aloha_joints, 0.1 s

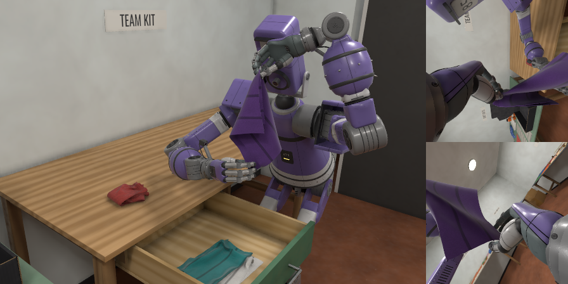R joints 78 36 -54 108 154 -21 -2, 470 71 1058, -43 88 20, 90 39 19, 35, tips 15 22 124, 21 72 126, 4 72 125, -12 73 121. L joints 133 30 -26 98 100 -95 -53, 455 68 1318, 76 -32 -57, 39 92 0, 0, tips 16 -40 125, 22 -51 126, 5 -47 125, -13 -47 122. Torso joints 337. Base. Camera 1351 531 1491, -78 -53 -35, -57 82 3
[2.321, 0.517, -0.451, 1.702, 1.739, -1.652, -0.930, 0.00, 0.016, -0.040, 0.125, 0.022, -0.051, 0.126, 0.005, -0.047, 0.125, -0.013, -0.047, 0.122, 1.365, 0.635, -0.945, 1.887, 2.687, -0.365, -0.032, 0.37, 0.015, 0.022, 0.124, 0.021, 0.072, 0.126, 0.004, 0.072, 0.125, -0.012, 0.073, 0.121, 0.337, 0.000, 0.000, 0.000]

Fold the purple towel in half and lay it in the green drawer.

[2.322, 0.517, -0.450, 1.701, 1.739, -1.652, -0.930, 0.00, 0.019, -0.073, 0.107, 0.018, -0.031, 0.116, 0.005, -0.038, 0.120, -0.013, -0.047, 0.122, 1.390, 0.649, -0.977, 1.887, 2.762, -0.356, -0.093, 0.37, 0.015, 0.022, 0.125, 0.021, 0.072, 0.126, 0.004, 0.072, 0.126, -0.012, 0.073, 0.121, 0.336, 0.000, 0.000, 0.000]
